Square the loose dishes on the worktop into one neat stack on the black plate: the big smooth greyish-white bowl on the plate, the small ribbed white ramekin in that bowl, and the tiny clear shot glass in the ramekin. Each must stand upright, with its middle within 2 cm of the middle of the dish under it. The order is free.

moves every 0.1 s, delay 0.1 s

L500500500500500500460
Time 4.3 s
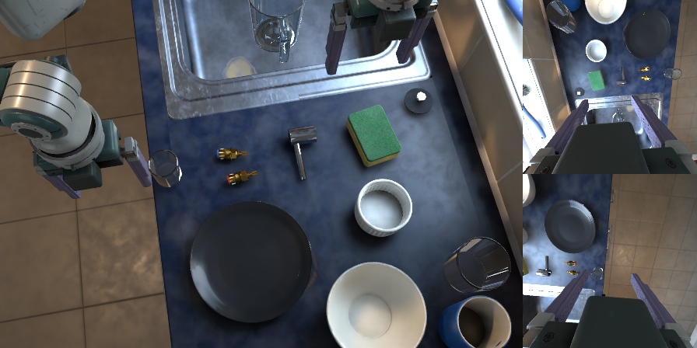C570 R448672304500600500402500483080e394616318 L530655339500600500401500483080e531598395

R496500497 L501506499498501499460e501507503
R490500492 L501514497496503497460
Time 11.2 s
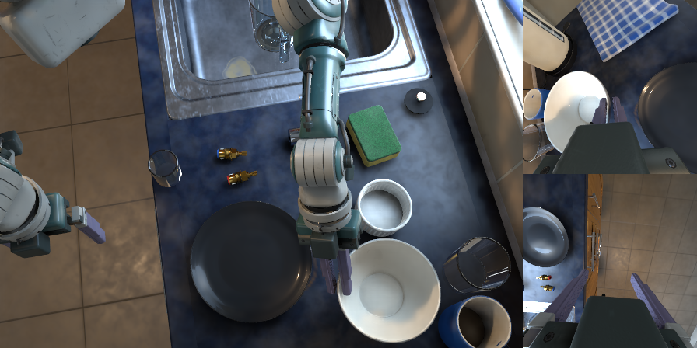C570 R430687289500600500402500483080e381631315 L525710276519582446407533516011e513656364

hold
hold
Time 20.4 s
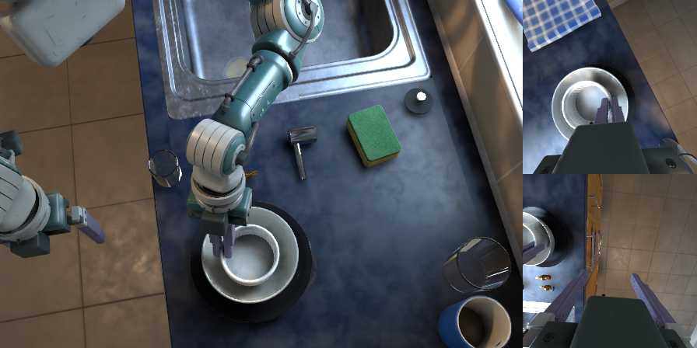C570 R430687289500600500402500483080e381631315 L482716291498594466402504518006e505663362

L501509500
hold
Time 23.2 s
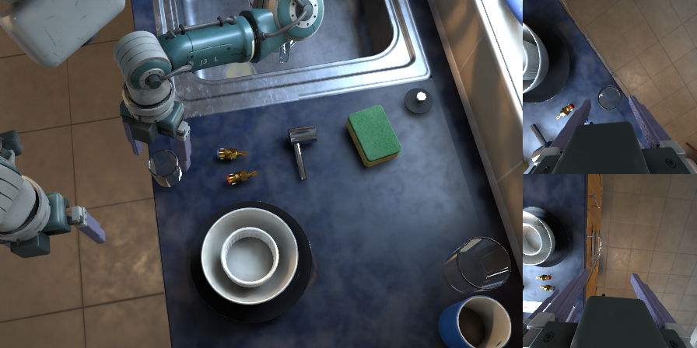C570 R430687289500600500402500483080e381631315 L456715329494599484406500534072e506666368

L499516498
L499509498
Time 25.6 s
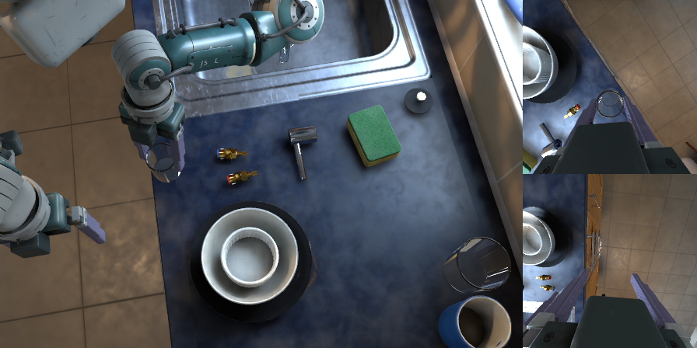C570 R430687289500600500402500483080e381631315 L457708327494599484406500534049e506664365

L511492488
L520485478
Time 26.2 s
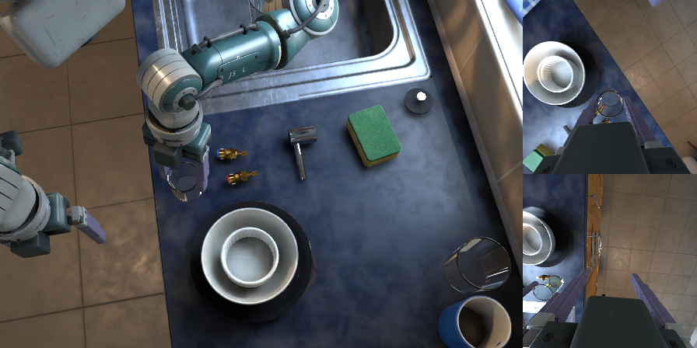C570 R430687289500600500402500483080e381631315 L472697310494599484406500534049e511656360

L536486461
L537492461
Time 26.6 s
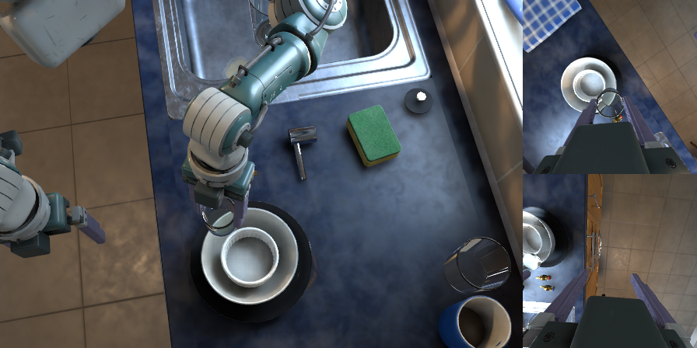C570 R430687289500600500402500483080e381631315 L485695297494599485406499534049e511650355

L525527473
L515536485
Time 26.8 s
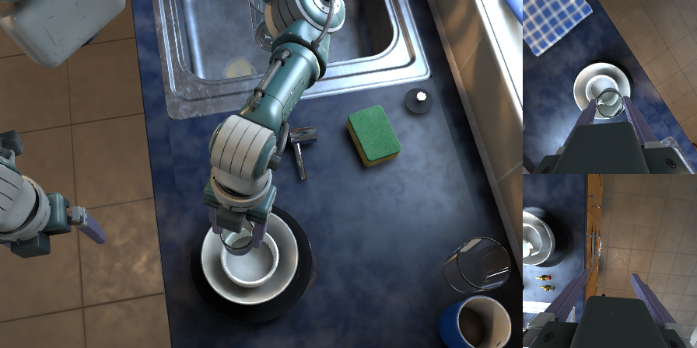C570 R430687289500600500402500483080e381631315 L491701290493599485406499534049e509649353

L507536494
L501527499
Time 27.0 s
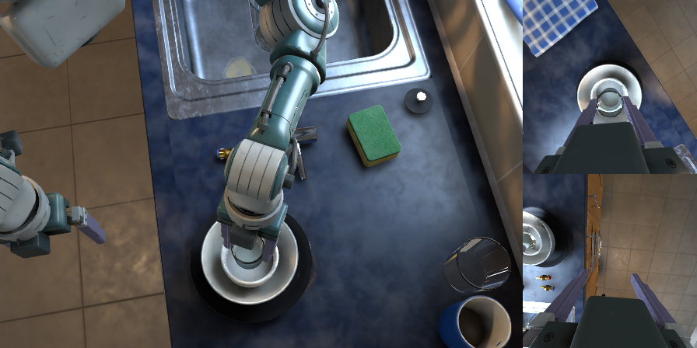C570 R430687289500600500402500483080e381631315 L492707290494599484406500534049e508651353

L500518500499500500512
L500508500
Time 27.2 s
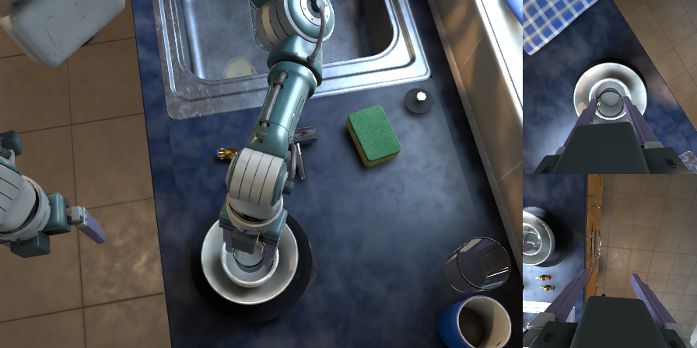C570 R430687289500600500402500483080e381631315 L492711290494598484406500534049e507653354

hold
hold
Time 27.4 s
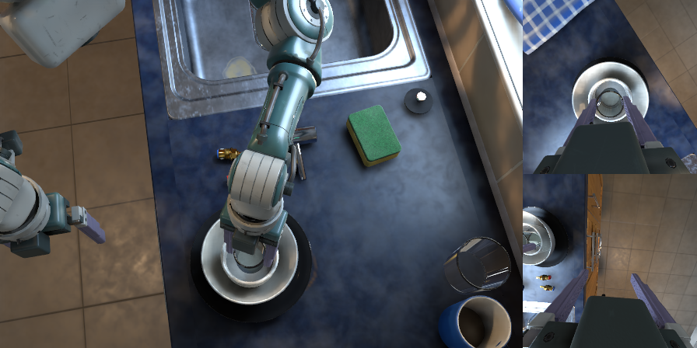C570 R430687289500600500402500483080e381631315 L492711290494598483406500534049e507653354

hold
hold
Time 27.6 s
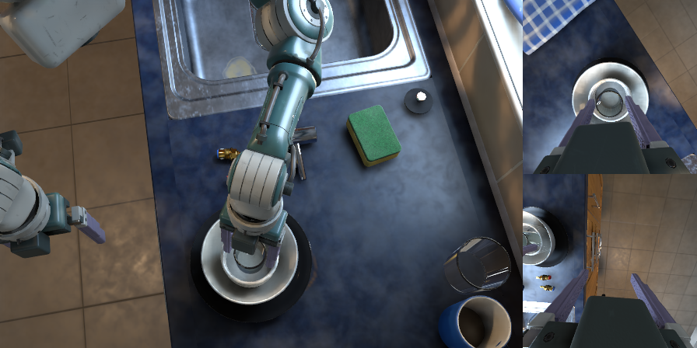C570 R430687289500600500402500483080e381631315 L492711290494598483406500534061e507653354

L500501500
hold
hold
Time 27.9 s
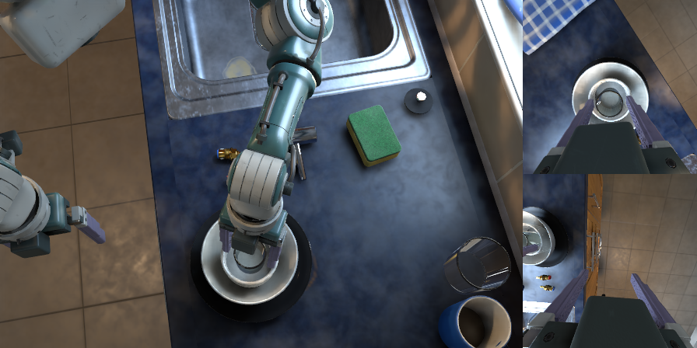C570 R430687289500600500402500483080e381631315 L492711290494598483406500534061e507653354

hold
L500491501
L500480501500500500520
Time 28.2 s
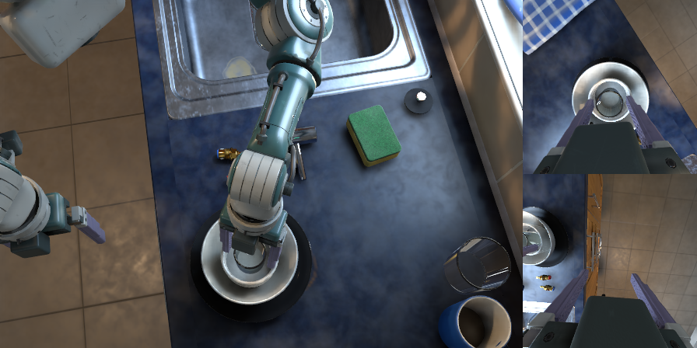C570 R430687289500600500402500483080e381631315 L492711290494598483406500534061e507653354

L501465501
L501455501
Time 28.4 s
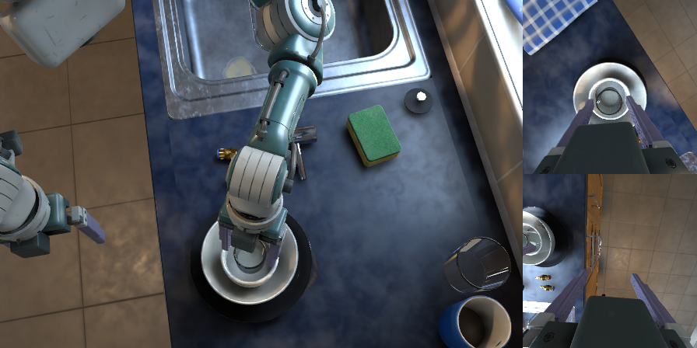C570 R430687289500600500402500483080e381631315 L492706290494598483406500534061e509651354

L500449501
L500451501
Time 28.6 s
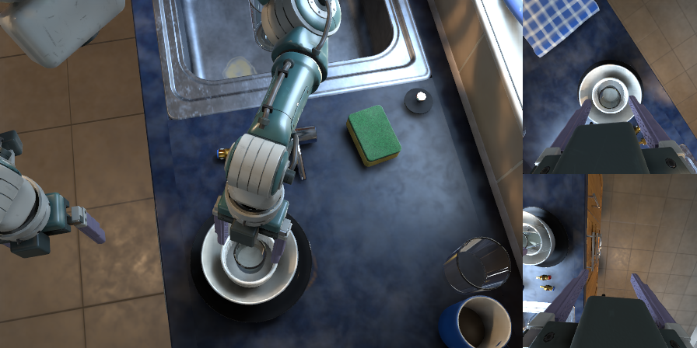C570 R430687289500600500402500483080e381631315 L492697290494598483406500534079e510647353

L500459500
L500471500
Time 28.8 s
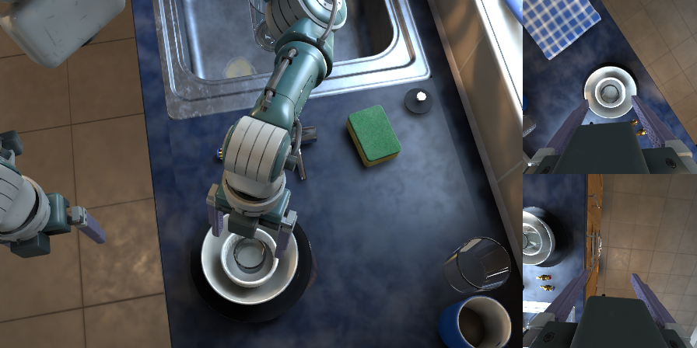C570 R430687289500600500402500483080e381631315 L492687290494598483406500534080e511644351

L500485500
L499495500
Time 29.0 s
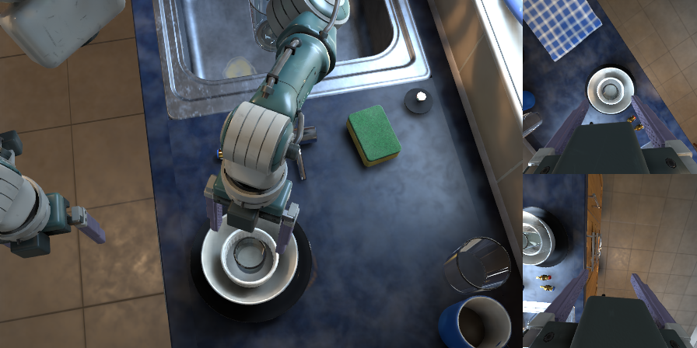C570 R430687289500600500402500483080e381631315 L492682290494598483406500534080e511642350

hold
hold
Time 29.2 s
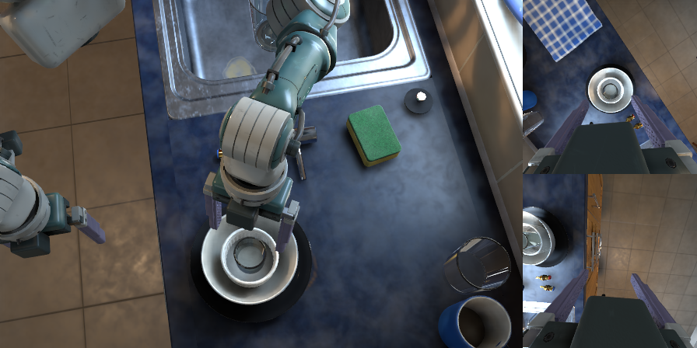C570 R430687289500600500402500483080e381631315 L492681290494598483406500534080e511642350

hold
hold
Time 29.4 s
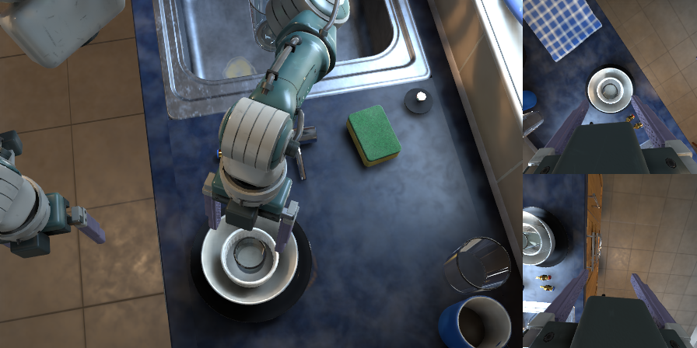C570 R430687289500600500402500483080e381631315 L492681290494598483406500534080e511642350

hold
hold
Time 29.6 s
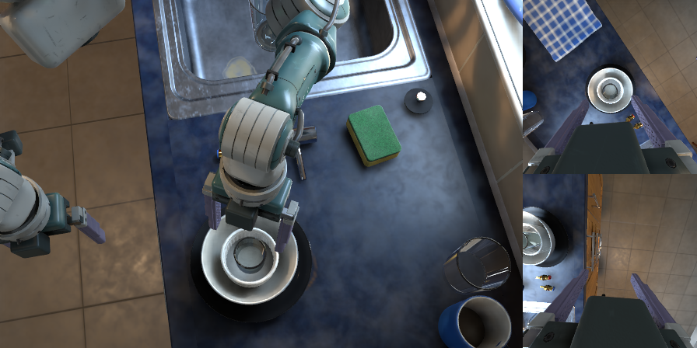C570 R430687289500600500402500483080e381631315 L492681290494598483406500534080e511642350

hold
hold
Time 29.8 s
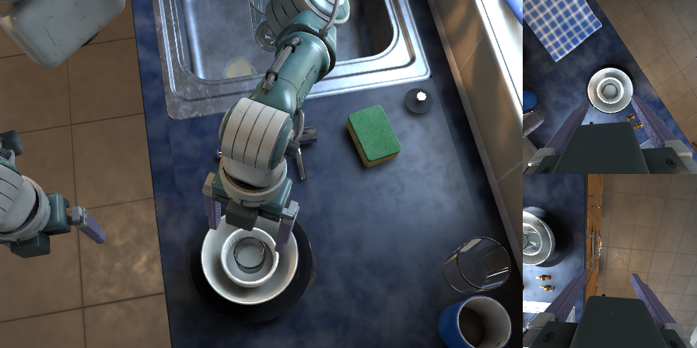C570 R430687289500600500402500483080e381631315 L492681290494598483406500534080e511642350

hold
hold
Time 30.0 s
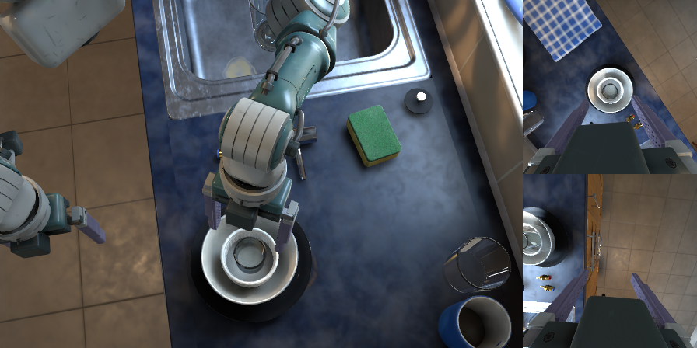C570 R430687289500600500402500483080e381631315 L492681290494598483406500534080e511642350

done
